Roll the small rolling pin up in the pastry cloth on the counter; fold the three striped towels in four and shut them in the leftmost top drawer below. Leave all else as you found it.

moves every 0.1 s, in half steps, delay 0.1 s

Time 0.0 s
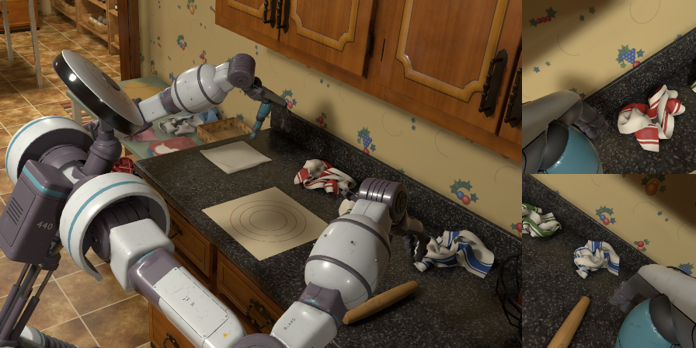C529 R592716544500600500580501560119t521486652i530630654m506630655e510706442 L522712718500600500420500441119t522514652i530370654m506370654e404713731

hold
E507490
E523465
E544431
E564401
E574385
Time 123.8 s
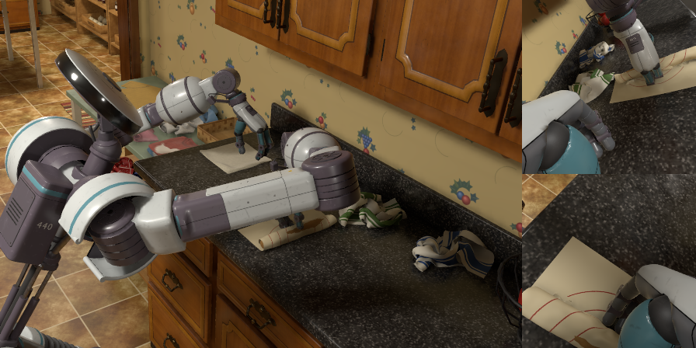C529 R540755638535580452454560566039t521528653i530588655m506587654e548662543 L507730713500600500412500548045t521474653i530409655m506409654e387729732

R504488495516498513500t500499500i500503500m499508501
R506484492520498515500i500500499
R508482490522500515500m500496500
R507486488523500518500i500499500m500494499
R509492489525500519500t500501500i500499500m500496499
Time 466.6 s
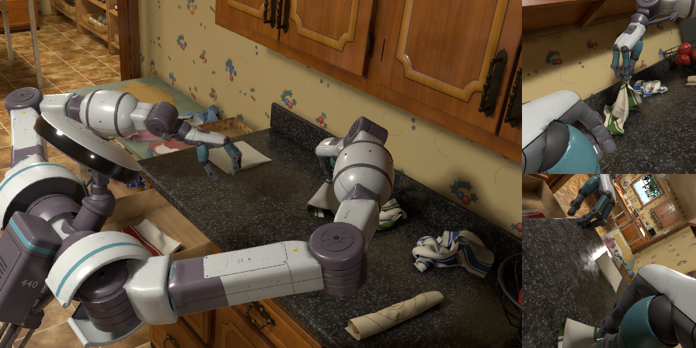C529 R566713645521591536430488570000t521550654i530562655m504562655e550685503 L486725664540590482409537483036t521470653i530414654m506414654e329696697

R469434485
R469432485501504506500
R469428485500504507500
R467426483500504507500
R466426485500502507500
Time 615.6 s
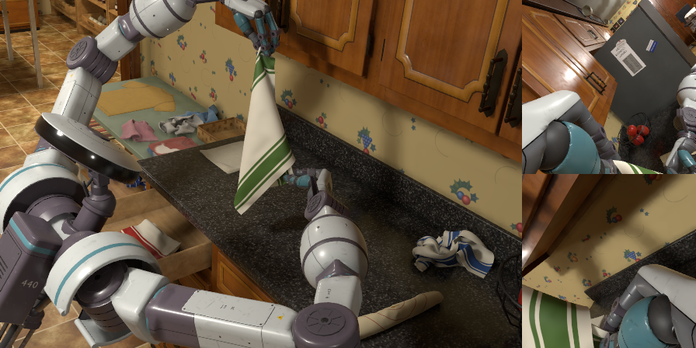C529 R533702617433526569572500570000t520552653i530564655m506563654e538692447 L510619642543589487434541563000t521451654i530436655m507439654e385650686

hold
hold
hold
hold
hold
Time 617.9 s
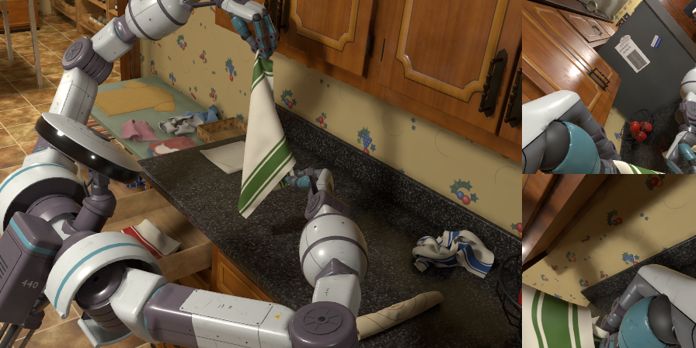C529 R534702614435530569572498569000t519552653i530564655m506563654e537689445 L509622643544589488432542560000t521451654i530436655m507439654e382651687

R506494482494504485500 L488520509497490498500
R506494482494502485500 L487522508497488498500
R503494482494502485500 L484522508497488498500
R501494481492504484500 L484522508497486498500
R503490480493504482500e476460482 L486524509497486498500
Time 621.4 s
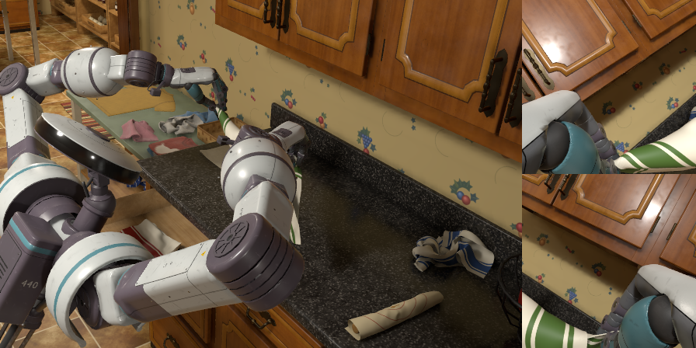C529 R530677595529583547556445562000t519553653i530563655m506563654e504641437 L480671663554582519421557475000t522451654i529436655m507439654e329675691

R487484508494502488500 L490518507498490499500
R487486508496502489500 L491516506498490499500
R491490506t506533485 L495510504
hold
L501502498
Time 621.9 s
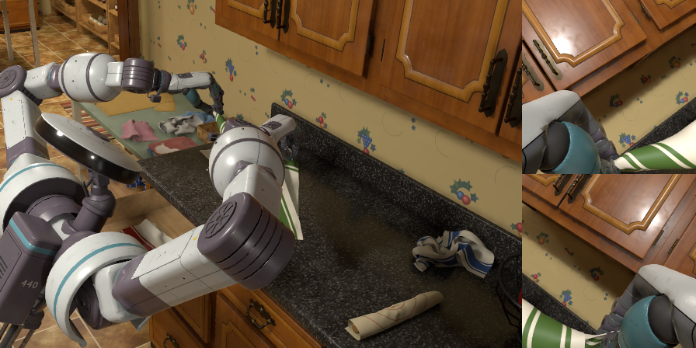C529 R527674597537582544553443563000t519553653i530563655m506563654e500634441 L478674665553582521424557469000t522451654i529436655m507439654e327677691

hold
hold
hold
hold
hold
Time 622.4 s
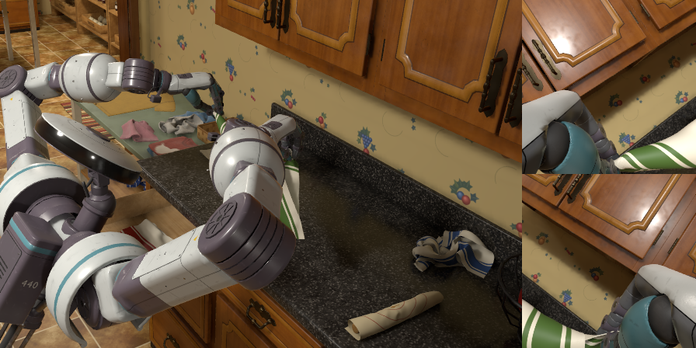C529 R528674597536582544553443563000t519553653i530563655m506563654e500634441 L478674665553582521424557469000t522451654i529436655m507439654e327677691

hold
hold
hold
hold
hold
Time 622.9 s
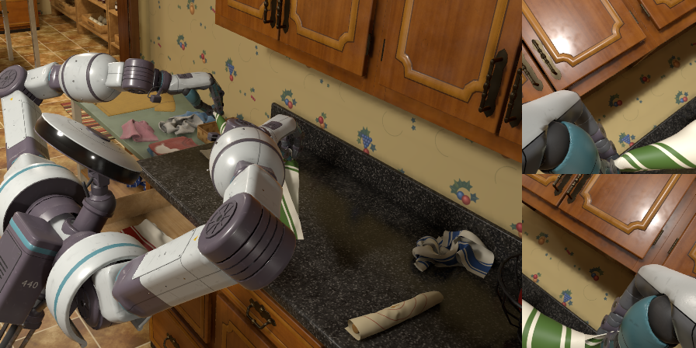C529 R528674597536582544553443563000t519553653i530563655m506563654e500634441 L478674665553582521424557469000t522451654i529436655m507439654e327677691

hold
hold
hold
hold
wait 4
R500492500 L502506504496502499500
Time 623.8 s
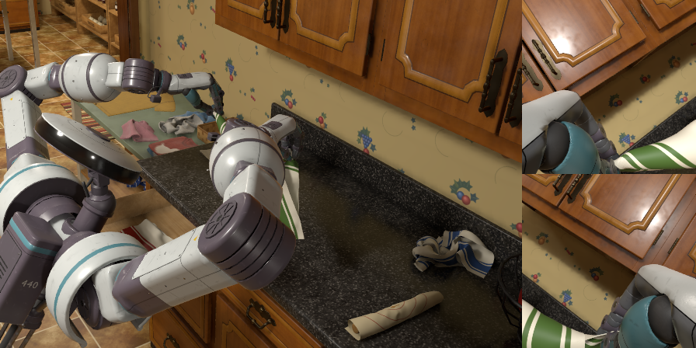C529 R528674597536582544553443563000t519553653i530563655m506563654e500634441 L478674665553582521424557469000t522451654i529436655m507439654e327677691

R499484502501500498500 L505512506490506500500
R499478504 L507516508486508502500
R499478504 L508518509486508502500
R499476504501498498500 L508518509484508501500
R498476503 L511518508484510501500
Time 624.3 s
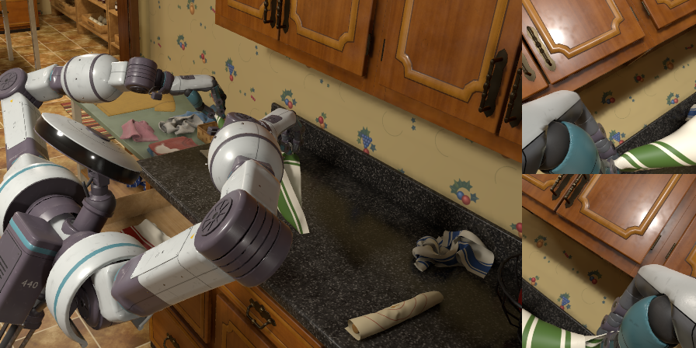C529 R528670598537581545552442563000t519553653i530563655m506563654e499633441 L480678666553584511422553468000t522451654i529436655m507439654e327679692

R499472504 L513520510482510501500
R498470506501498498500 L514522511480510503500
R496468509 L516522512480512503500
R495468506 L519522511482512501500
R497466508502500497500 L520524510479512502500
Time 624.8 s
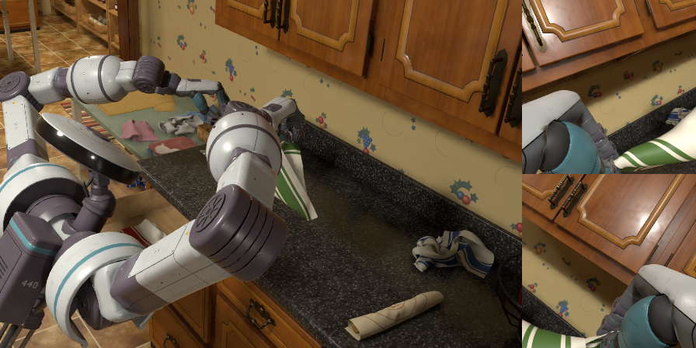C529 R527662599537581546550441563000t519553653i530563655m506563654e497631441 L483683667551585492417547468000t522451654i529436655m507439654e327682693

R496464509504498498500 L521524508479512502500
R496464509 L526524509479512502500
R496462509501498498500 L528524509479512502500
R494462511 L534524505476512502500
R493458512502498497500e496490509 L538524503476514502500e536508515
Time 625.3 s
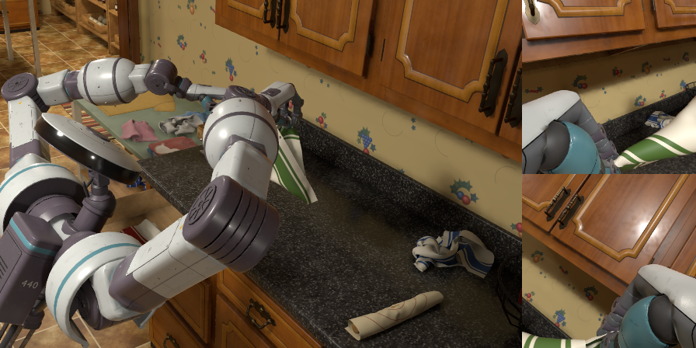C529 R526653602538579548549439562000t519553653i530563655m506563654e494628443 L490689669548583471413539469000t522451654i529436655m507439654e330684695

R492458514 L543524499476514502500
R492460514504498498500 L546526499478514503500
R492462514 L546522494479512502500
R492462514 L545522493477512501500
R491462516501498498500 L546520492477512501500
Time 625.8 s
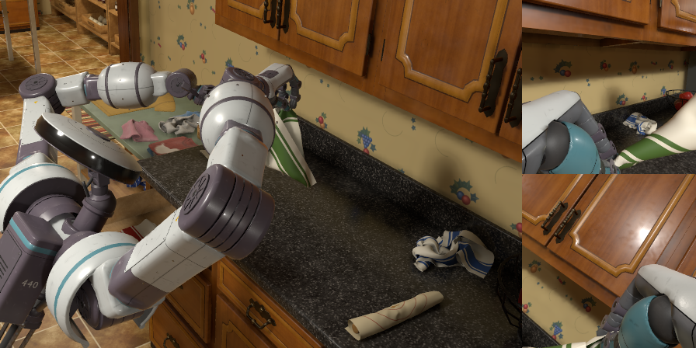C529 R524644605538578550547437562000t519553653i530563655m506563654e492624445 L500694667541577451409531473000t522451654i529436655m507439654e342685698

R490466517502498497500 L545518493478512503500
R493470517 L543518492479512502500
R493472517504500498500e511500516 L543516489479512502500
R493472517504498498500e527508517 L544516488480510503500
R494474518e523504517 L544514488482510501500
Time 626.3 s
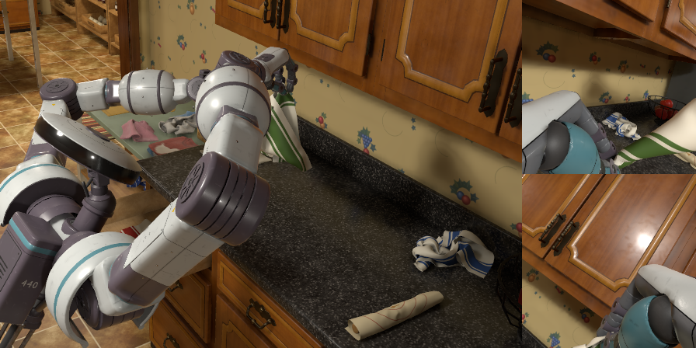C529 R522634610539576552546435561000t519553653i530563655m506563654e490621449 L511699664532565431405524478000t522451654i529436655m507439654e356688702

R494476518 L542512484482510501500
R491478518501498498500 L538514486482510501500
R490478517e504496515 L535510486484508501500
R492480514e511502516 L535510486484508501500
R495484514503500500500e515504516 L533508485486508502500
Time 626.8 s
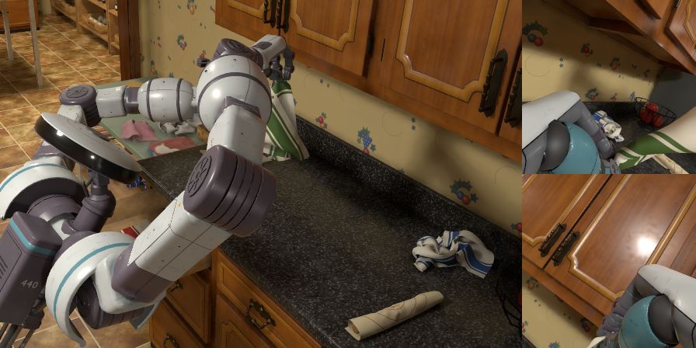C529 R520629614539575553544434561000t519553653i530563655m506563654e493620454 L521701660525556421403520483000t522450654i529436655m507439654e369694704

R496486515e516504515 L530508487487506500500e540530503
L518504493e525524503
R496496505 L507504498497500500500
hold
hold
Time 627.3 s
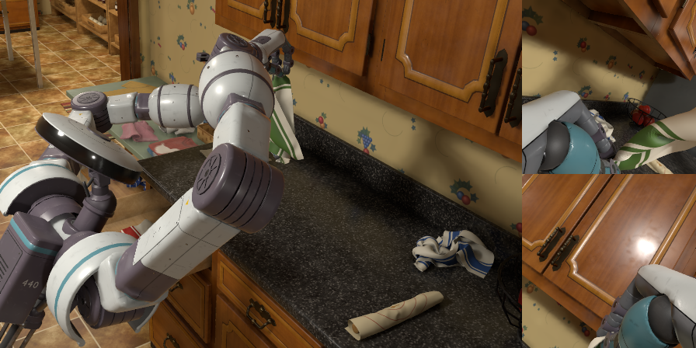C529 R519626617539575554544434560000t519552653i530563655m506563654e496621457 L527702658521549415403517486000t522450654i529436655m507439654e377699704

hold
hold
R503500500
R503500500
L500500500
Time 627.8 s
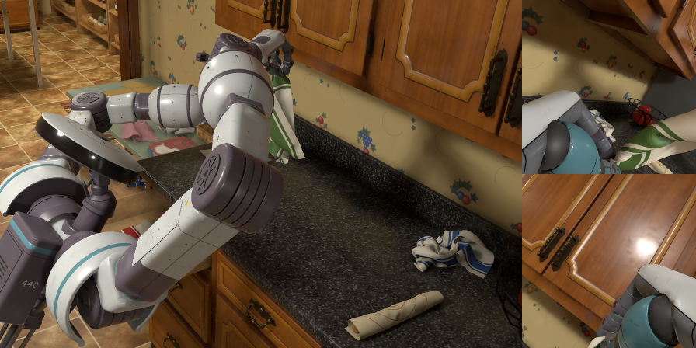C529 R519626617539575554544433560000t519552653i530563655m506563654e496621457 L527702658521549416403517486000t522450654i529436655m507439654e377699704

hold
hold
hold
hold
hold
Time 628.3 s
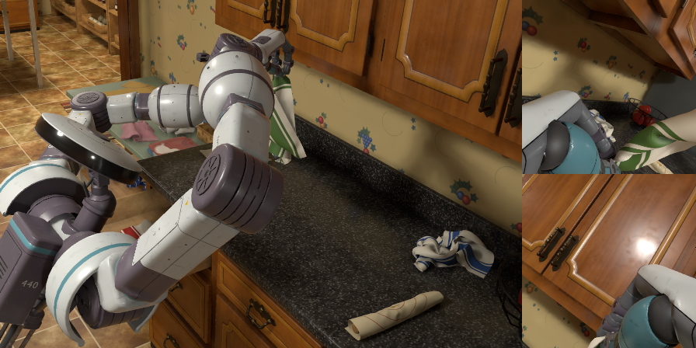C529 R519626617539575554544433560000t519552653i530563655m506563654e496621457 L527702658521549416403517486000t522450654i529436655m507439654e377699704

hold
hold
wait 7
L499504484497498500500
L498508469494496501500
L499510454492492501500
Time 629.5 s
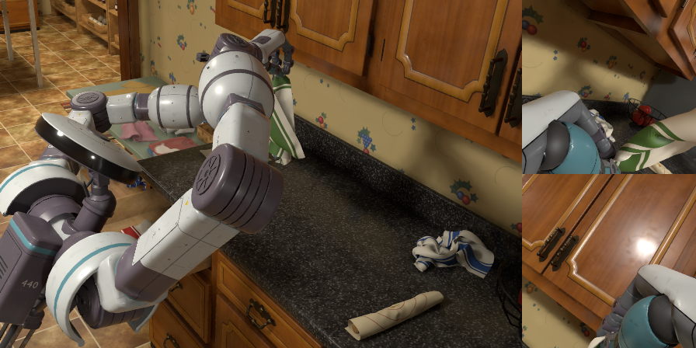C529 R519626617539575554544433560000t519552653i530563655m506563654e496621457 L527703656522548415403517484000t522450654i529436655m507439654e377699704

L499510447492490501500
L498512442490490503500
L498514439489488502500e494502501
L499514437489488502500e494502501
L499512437489488502500e500484497
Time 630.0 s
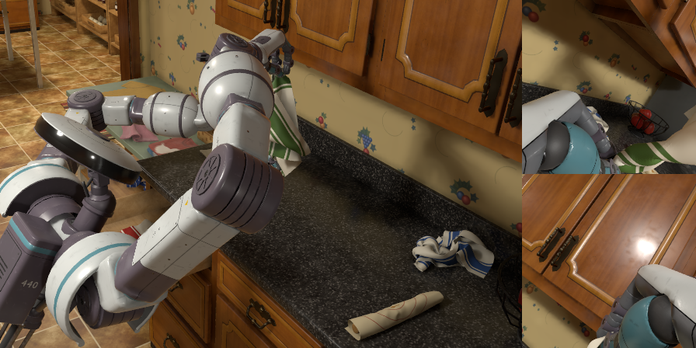C529 R519626617539575554544433560000t519552653i530563655m506563654e496621457 L527706641529541414404514474000t522451654i529436655m507439654e374698704

L498512442490490503500e502464494
L499512444490490503500
L498508452492492501500
L500508460494492501500
L499506477
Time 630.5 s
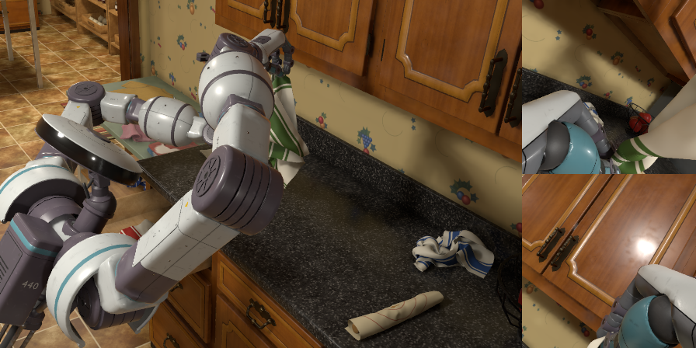C529 R520626617539575554544433560000t519552653i530563655m506563654e496621457 L527708628535535413406510466000t522450654i529436655m507439654e375690703

hold
hold
hold
hold
hold
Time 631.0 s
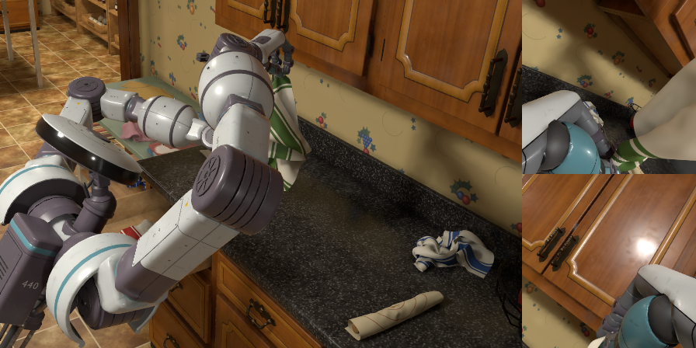C529 R519626617539575554544433560000t519552653i530563655m506563654e496621457 L527709626537534414407509464000t522451654i529436655m507439654e376686702

hold
hold
hold
hold
hold
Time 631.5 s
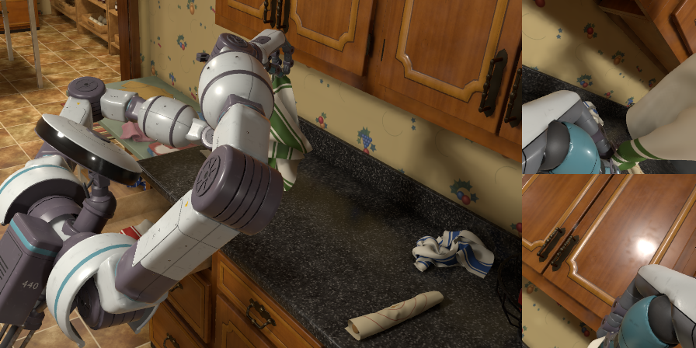C529 R519626617539575554544433560000t519552653i530563655m506563654e496621457 L527709625537534414407509464000t522451654i529436655m507439654e376686702

hold
hold
hold
hold
hold
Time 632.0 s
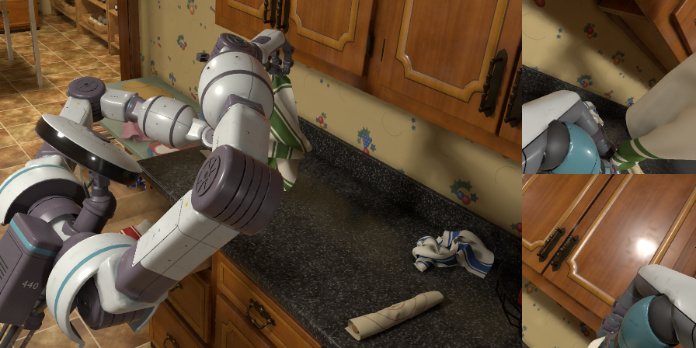C529 R519626617539575554544433560000t519552653i530563655m506563654e496621457 L527709625537534414407509464000t522451654i529436655m507439654e376686702

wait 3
Lt503473488i499517492m500503496
Lt501497496i500497499m499488500
Lt500519499i501480499m499479501
Lt501523500i502479500m499475501
Lt500523501i501479500
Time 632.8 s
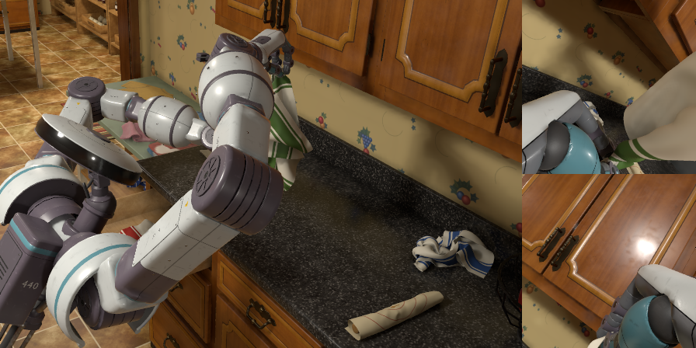C529 R519626617539575554544433560000t519552653i530563655m506563654e496621457 L527709625537534414407509464003t521452652i529430655m506429654e376686702

Lt500510500i500491500
Lt500502500
Lt500499500
hold
hold
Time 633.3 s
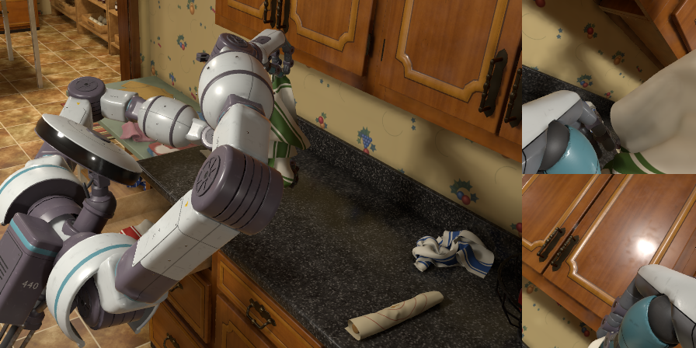C529 R519626617539575554544433560000t519552653i530563655m506563654e496621457 L527709625537534414407509464042t522473653i530411655m505411654e376686702

hold
hold
hold
hold
hold
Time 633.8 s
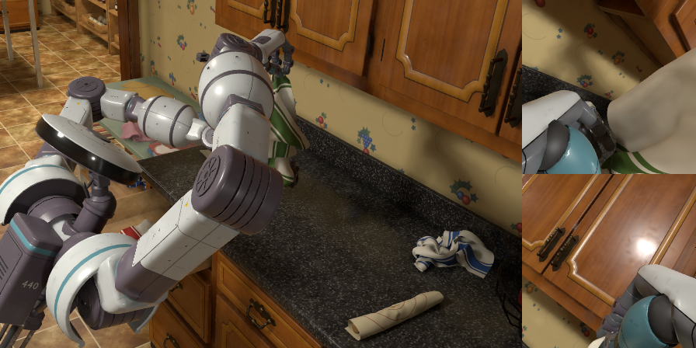C529 R519626617539575554544433560000t519552653i530563655m506563654e496621457 L527709625537534414407509464041t522473653i529411655m505411654e376686702

L498500499
hold
hold
L501500498
hold
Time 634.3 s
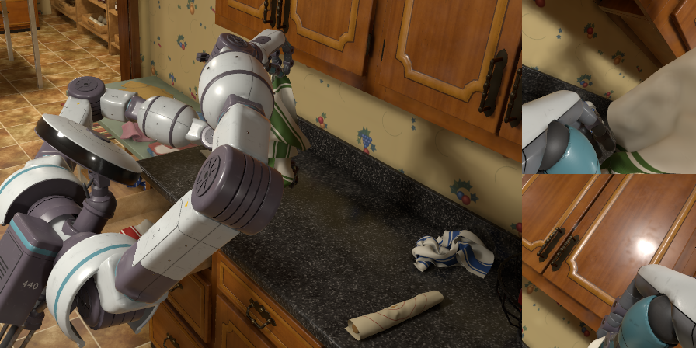C529 R519626617539575554544433560000t519552653i530563655m506563654e496621457 L527709625537534414407509464041t522473653i529411655m505411654e376686702

hold
L489502519497500500500
L477504538
L467508555
L463508560498500499500
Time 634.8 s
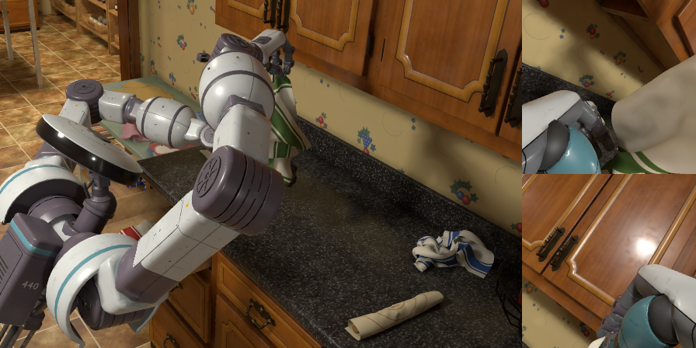C529 R520626616539575554544433560000t519552653i530563655m506563654e496621457 L525709628537533413407508464041t522473653i529411655m505411654e372690703

L460508565
L458508566497500498500
L460508565
L462510561
L465508554497502500500
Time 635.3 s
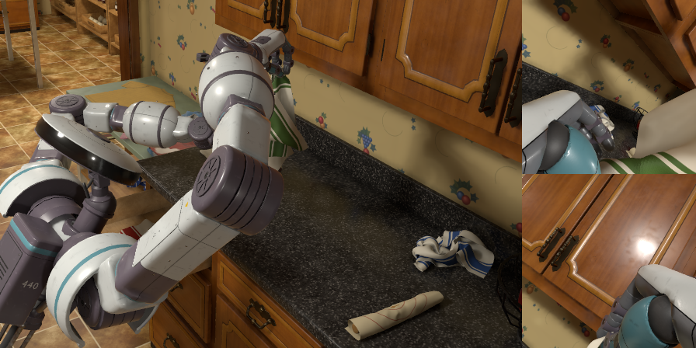C529 R519626617539575554544433560000t519552653i530563655m506563654e496621457 L515711645538532413407509463041t522473653i529411655m505411654e358703704

L471508546
R500500500 L484504525
L496500509
hold
hold
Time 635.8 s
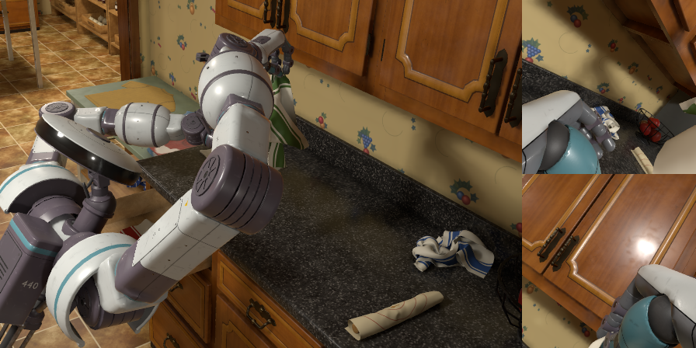C529 R519626617539575554544433560000t519552653i530563655m506563654e496621457 L509712654537531412407509464041t522473653i529411655m505411654e351708704

hold
hold
hold
hold
hold
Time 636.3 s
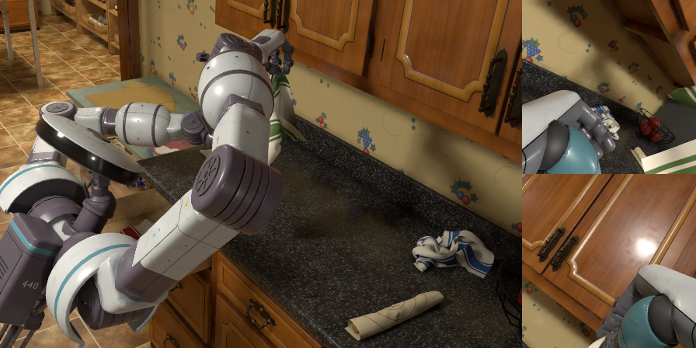C529 R519626617539575554544433560000t519552653i530563655m506563654e496621457 L509712654537531412407509464041t522473653i529411655m505411654e351708704

hold
hold
hold
hold
hold
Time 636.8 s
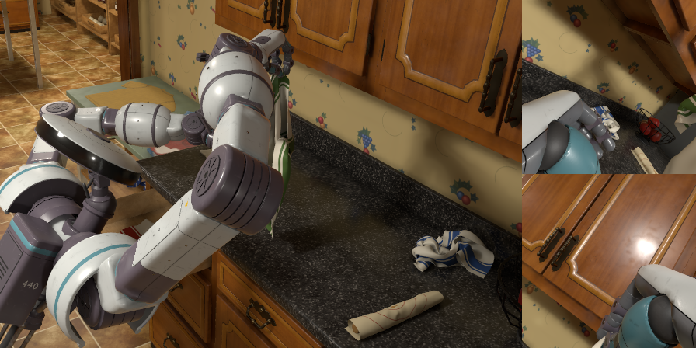C529 R519626617539575554544433560000t519552653i530563655m506563654e496621457 L509712654537531412407509464041t522473653i529411655m505411654e351708704

hold
hold
hold
hold
hold
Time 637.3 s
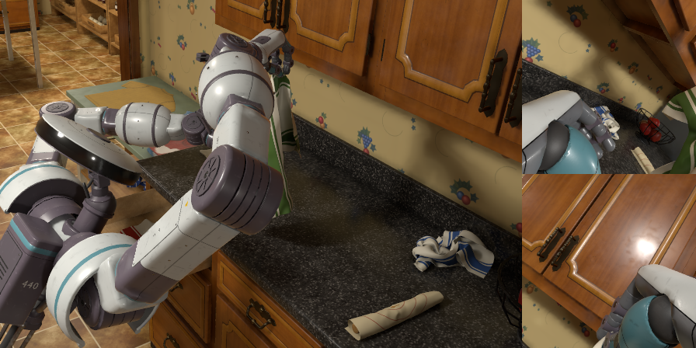C529 R519626617539575554544433560000t519552653i530563655m506563654e496621457 L509712654537531412407509464041t522473653i529411655m505411654e351708704

hold
hold
hold
hold
hold
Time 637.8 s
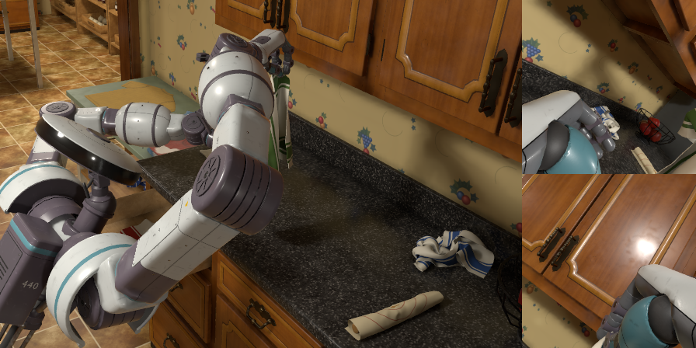C529 R519626617539575554544433560000t519552653i530563655m506563654e496621457 L509712654537531412407509464041t522473653i529411655m505411654e351708704

hold
hold
hold
hold
hold
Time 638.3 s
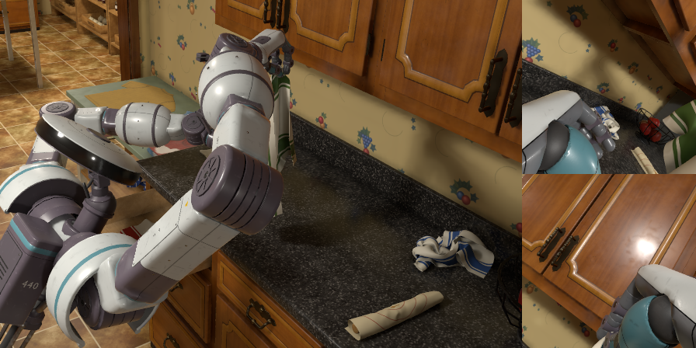C529 R519626617539575554544433560000t519552653i530563655m506563654e496621457 L509712654537531412407509464041t522473653i529411655m505411654e351708704

hold
hold
hold
hold
hold
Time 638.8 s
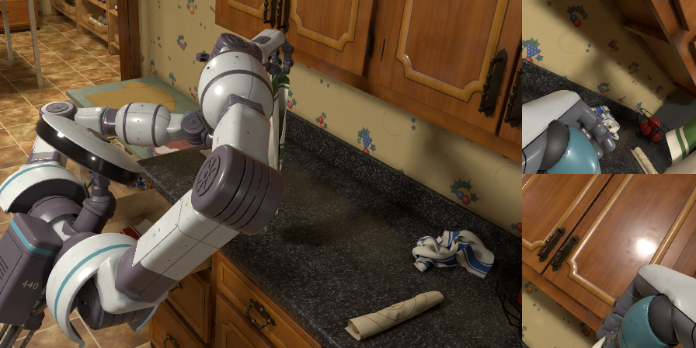C529 R519626617539575554544433560000t519552653i530563655m506563654e496621457 L509712654537531412407509464041t522473653i529411655m505411654e351708704

hold
hold
hold
hold
hold
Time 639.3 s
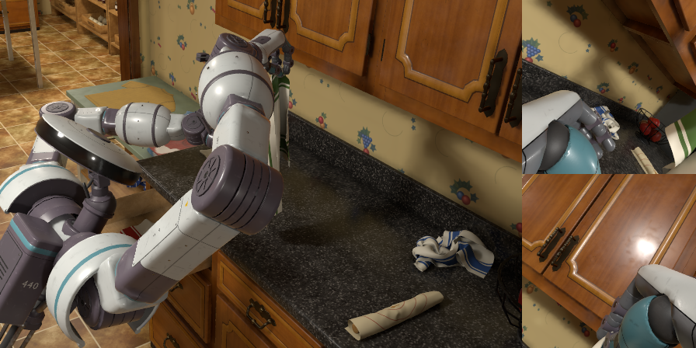C529 R519626617539575554544433560000t519552653i530563655m506563654e496621457 L509712654537531412407509464041t522473653i529411655m505411654e351708704

hold
hold
hold
hold
hold
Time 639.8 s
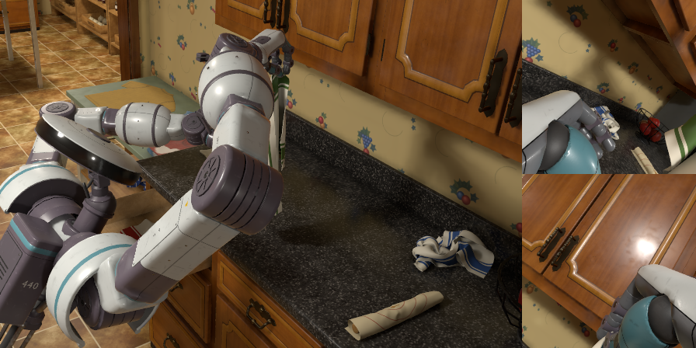C529 R519626617539575554544433560000t519552653i530563655m506563654e496621457 L509712654537531412407509464041t522473653i529411655m505411654e351708704

hold
hold
hold
hold
hold
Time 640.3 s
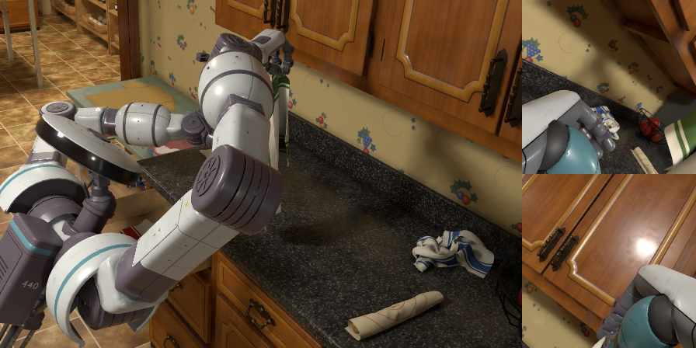C529 R519626617539575554544433560000t519552653i530563655m506563654e496621457 L509712654537531412407509464041t522473653i529411655m505411654e351708704

hold
hold
hold
hold
hold
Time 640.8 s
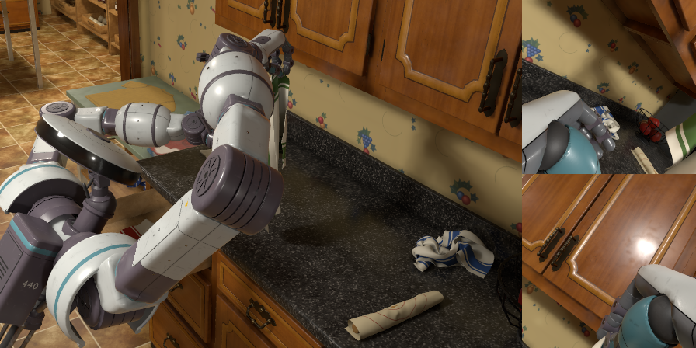C529 R519626617539575554544433560000t519552653i530563655m506563654e496621457 L509712654537531412407509464041t522473653i529411655m505411654e351708704

hold
hold
hold
hold
hold
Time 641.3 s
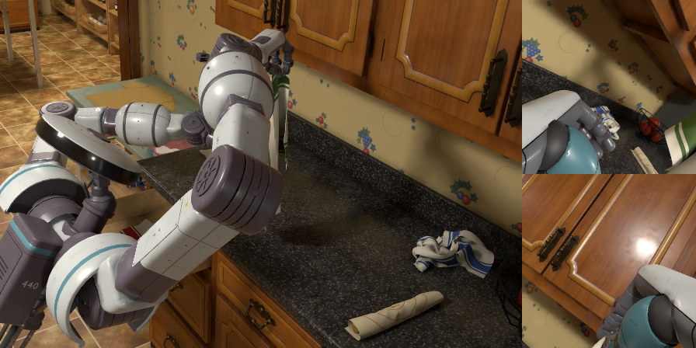C529 R519626617539575554544433560000t519552653i530563655m506563654e496621457 L509712654537531412407509464041t522473653i529411655m505411654e351708704

hold
hold
hold
hold
hold
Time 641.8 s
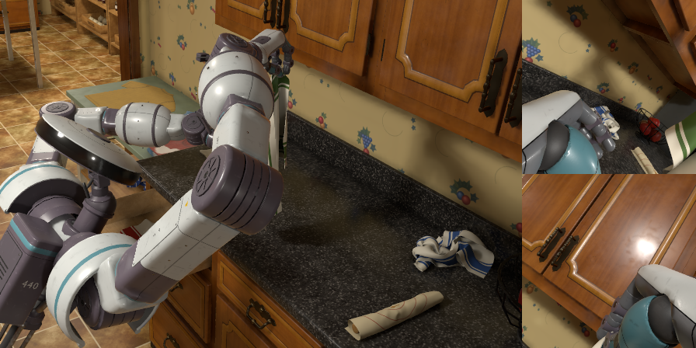C529 R519626617539575554544433560000t519552653i530563655m506563654e496621457 L509712654537531412407509464041t522473653i529411655m505411654e351708704

hold
hold
hold
hold
hold
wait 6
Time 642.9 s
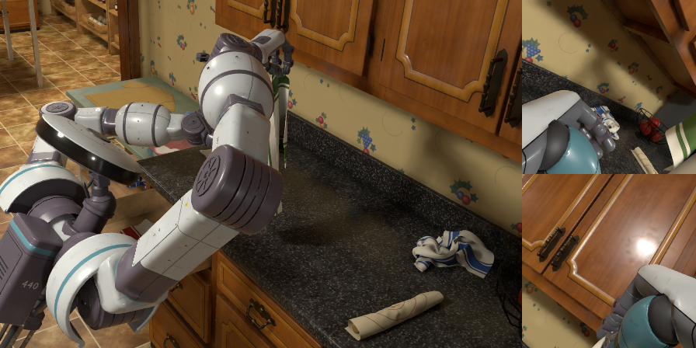C529 R519626617539575554544433560000t519552653i530563655m506563654e496621457 L509712654537531412407509464041t522473653i529411655m505411654e351708704

hold
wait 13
R502500501502500504500 L497500500
R503498502504502511500 L496500502500498500500
R505498504505502516500
R504498505505502516500 L497500500500498500500
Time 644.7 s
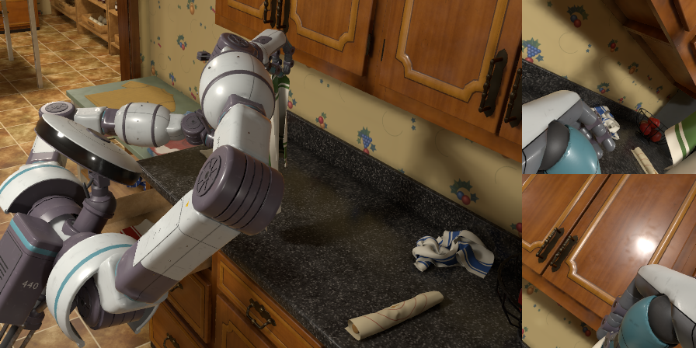C529 R520626617537575555547434559000t519552653i530563655m506563654e496621457 L508712654537531412407508464041t522473653i529411655m505411654e351708704

R505500504507504518500 L497502500500498500500
R506500505507504518500 L496502502
R506500505506504519500 L496500502500498500500
R505500506506504519500 L496500502500496500500
R504500505507504520500 L496500502
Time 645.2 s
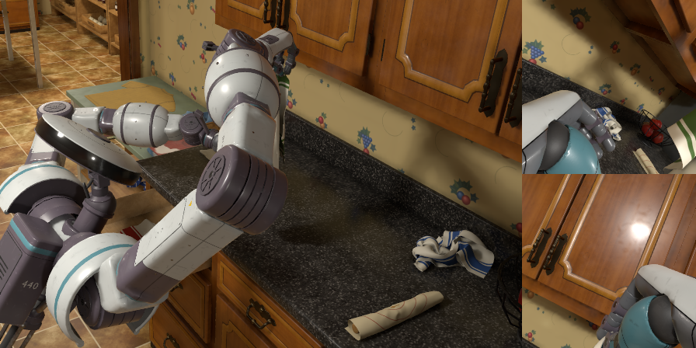C529 R520626618526577558558440554000t519552653i530563655m506563654e498622459 L508713655539531413408509462041t522473653i529411655m505411654e349708703

R505498504507504520500 L495500504500498500500
R505498504508504523500 L495500504500498500500
R506498505508504523500 L495500504500496500500
R506500505508504523500 L495502504
R506500505508504523500 L493500502500498500500
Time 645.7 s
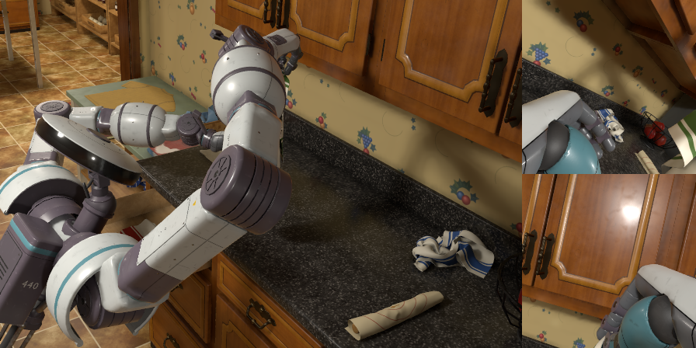C529 R521625620513577562571449548000t519552653i530563655m506563654e499623460 L507713655541531414409509459041t522473653i529411655m505411654e347707703

R507500508507504525500 L494502501500498500500
R507500508508506526500 L494500501500496500500
R505500506508506526500 L493502502500496500500
R506500505508506526500 L493500502500496500500
R506500505508506526500 L495500504
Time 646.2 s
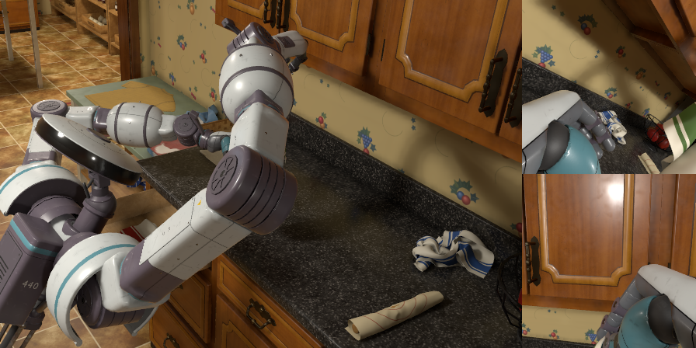C529 R522625622501575567582461542000t520552653i530564655m506563654e502624461 L505713656543531415410509457041t522473653i529411655m505411654e344707702

R507502508507506528500 L495500504500496500500
R507502508507506528500 L494502505
R507500508507506528500 L493502502500496500500
R505500506509506529500 L493500502
R505502506507508530500 L493500502500496500500
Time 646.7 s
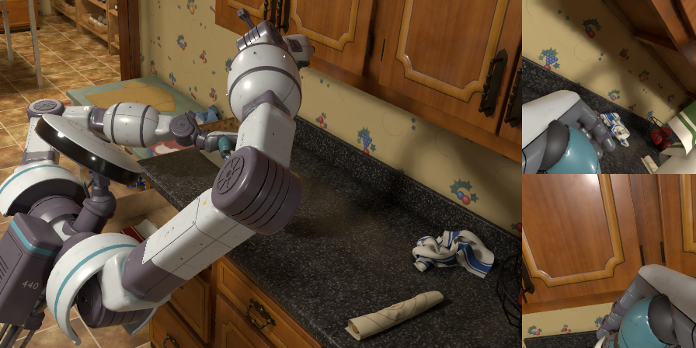C529 R523625624486568572592482535000t520552653i530564655m506563654e504625463 L504713657546530417412508454041t522473653i529411655m505411654e342706702

R507502508506508529500 L493502502500496500500
R507500508506508529500e516504509 L493502502500496500500
R505500506506508529500 L492500504500496500500
R507502508506508529500 L494500505500496500500
R507504508506508529500 L493502502
